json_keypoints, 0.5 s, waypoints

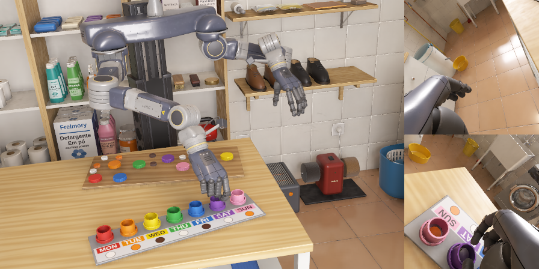R 737 -160 37, 0 0 -100, 100 7 0, 13, tips 18 26 107, 18 64 109, 7 45 63, -10 42 56, -22 41 51. L 463 279 112, 0 0 -100, -100 1 0, 96, tips 15 12 123, 21 -106 124, 4 -106 125, -13 -107 122, -28 -104 102. Base. Camera 1666 -649 691, -82 41 -40, 47 88 -7
{"right": {"points": [737.1, -160.0, 156.6, 719.9, -161.4, 36.7, 753.3, -159.1, 36.6], "thumb": [17.6, 25.9, 107.0], "index": [18.3, 64.0, 108.7], "middle": [6.6, 44.6, 62.6], "ring": [-10.4, 42.3, 56.2], "little": [-21.7, 41.4, 51.2]}, "left": {"points": [463.4, 278.8, 232.3, 405.0, 279.3, 112.5, 521.0, 278.6, 112.1], "thumb": [15.1, 12.0, 123.1], "index": [21.1, -105.7, 124.2], "middle": [4.0, -106.2, 125.3], "ring": [-12.5, -106.9, 121.5], "little": [-28.1, -104.4, 102.2]}, "base": [0.0, 0.0, 0.000]}

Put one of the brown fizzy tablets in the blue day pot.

{"right": {"points": [722.8, -141.3, 184.9, 689.3, -146.4, 65.0, 755.4, -137.0, 64.8], "thumb": [15.8, 3.5, 124.6], "index": [15.3, 87.0, 125.4], "middle": [6.6, 43.6, 73.1], "ring": [-10.1, 39.8, 62.1], "little": [-21.0, 39.5, 58.1]}, "left": {"points": [463.4, 278.7, 232.3, 404.9, 279.2, 112.5, 520.9, 278.6, 112.1]}}
